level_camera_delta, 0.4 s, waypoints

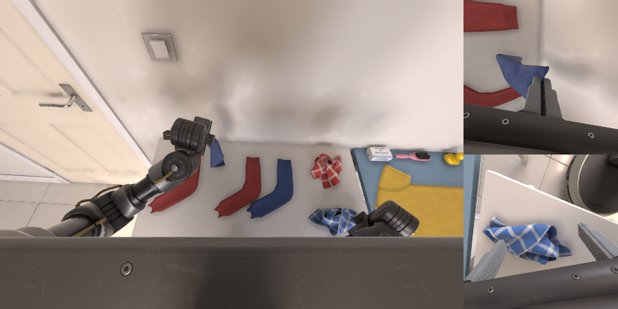R 421 747 118, 0 100 0, -86 0 -51, 110. L -91 587 409, 7 84 54, 26 -54 80, 4. Base. Head 0 60. Camera 1609, 0 87 50, 100 0 0

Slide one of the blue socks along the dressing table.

R500500500 L517443531514493491496 B500500500
